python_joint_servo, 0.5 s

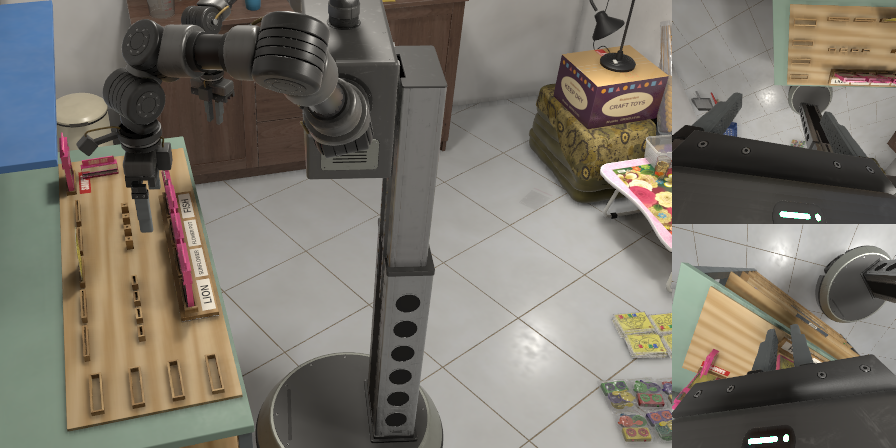R joints 83 69 -108 120 -70 -14 78, 369 -435 211, 0 0 -100, -87 49 0, 20. L joints -13 138 21 115 -67 42 138, 410 432 572, 0 0 -100, 0 -100 0, 110. Torso joints 925. Base. Camera 185 1582 1439, -6 -78 -62, -100 6 2
right.servo_j([1.455, 1.205, -1.891, 2.097, -1.215, -0.246, 1.370])
right.gripper.move(0.020)
left.servo_j([-0.235, 2.410, 0.366, 1.999, -1.178, 0.727, 2.414])
left.gripper.move(0.110)
torso.move(0.925)
base.move(0.000, 0.000, 0.000)

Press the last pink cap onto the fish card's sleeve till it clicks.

right.servo_j([1.456, 1.203, -1.890, 2.098, -1.218, -0.244, 1.364])
left.servo_j([-0.228, 2.406, 0.363, 2.003, -1.180, 0.726, 2.412])
base.move(0.018, 0.003, 0.290)
